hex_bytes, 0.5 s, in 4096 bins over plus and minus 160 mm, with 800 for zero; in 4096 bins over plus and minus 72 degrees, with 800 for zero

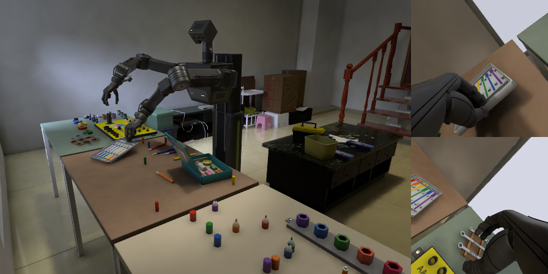R -531 301 1536, 0 100 0, -69 0 -73, 44, tips 13 11 104, 20 67 105, 5 68 105, -9 34 55, -18 33 50. L -397 462 1363, -13 97 -19, 55 23 81, 0, tips 13 -36 103, 20 -44 105, 6 -44 105, -8 -34 52, -18 -33 47. Base. Camera 517, 0 31 95, 100 0 0

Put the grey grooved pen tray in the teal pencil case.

80080080080080080074980080080080080080080080080080080080080080080095F8627C290288798EFFF80180C80D8008008007FE80D7F78018027DF7FD7F97E1800800800
